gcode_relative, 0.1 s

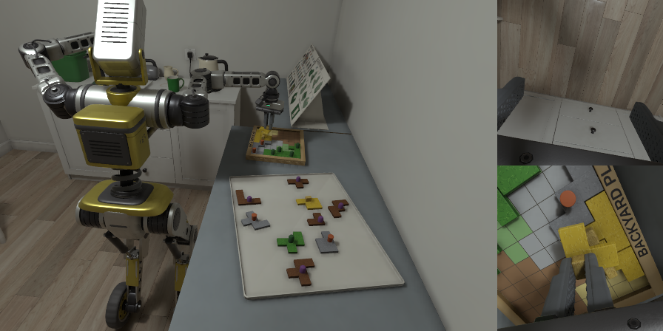R 374 -464 85, -1 0 -100, 32 95 0, 12. L 469 254 195, 0 0 -100, 0 100 0, 110. Base. Camera -833 -462 644, 84 5 -54, 9 -99 4

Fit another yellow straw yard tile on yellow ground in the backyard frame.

T1 G91 G1 X22.3 Y3.4 Z-0.5 A0.1 B-0.2 C4.0 S0.0
